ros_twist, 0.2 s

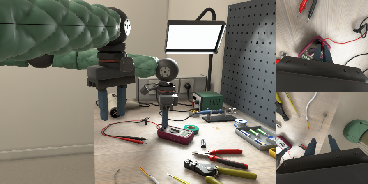R 853 -53 195, 0 0 -100, -86 -51 0, 41. L 1072 203 49, -1 0 -100, 22 97 0, 9. Camera 810 -615 391, 18 95 -25, 98 -19 0

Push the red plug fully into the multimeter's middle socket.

right_twist: {linear: {x: 0.000, y: 0.000, z: 0.000}, angular: {x: 0.00, y: 0.00, z: 0.00}}
right_gripper: {position: 0.041}
left_twist: {linear: {x: -0.003, y: 0.000, z: -0.027}, angular: {x: 0.00, y: 0.00, z: 0.00}}
left_gripper: {position: 0.000}
